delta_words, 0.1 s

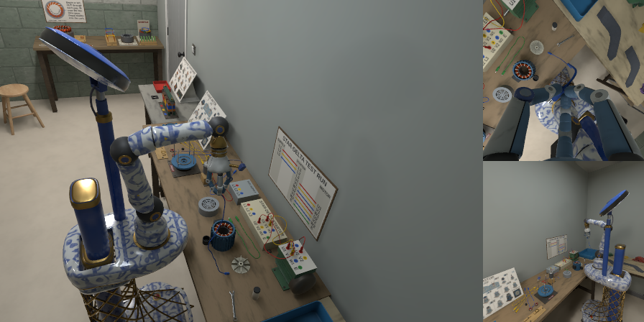R 10 801 886, 10 96 -24, -80 -7 -60, 4, tips 0 -11 144, 6 7 143, -5 8 143. Base. Camera 1302, 7 59 80, 99 -11 0

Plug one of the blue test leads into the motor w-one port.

R right 17 down 35 tipnear 5 cw 4 tipleft 11 close 4t500513493i487489490m512489490 B500500500
